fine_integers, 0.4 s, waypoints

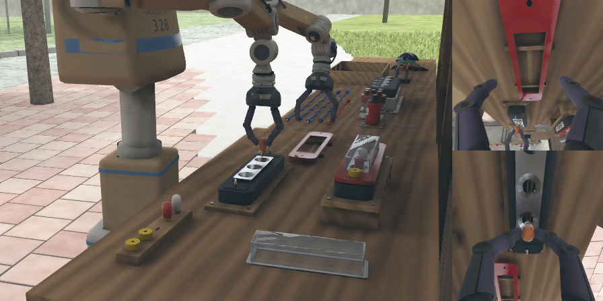R 360 -16 108, 0 0 -100, -99 15 0, 16, tips 0 -17 146, 0 17 146. L 481 351 97, -6 -40 -91, 99 -15 0, 98, tips 0 58 146, 0 -57 147. Base. Camera 546 -1359 476, -20 94 -28, 98 21 0
35960,-1560,10848,-20445,23849,-50,1646,0,-1654,14566,0,1652,14643,48104,35076,9713,21519,18448,-4554,9774,0,5772,14609,0,-5662,14659,0,0,0

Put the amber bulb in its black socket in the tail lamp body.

35938,-1662,9066,-20449,23847,-50,142,0,-1090,14352,0,811,14333,48115,35081,9714,21525,18462,-4543,9809,0,5713,14653,0,-5660,14670,4,0,-1
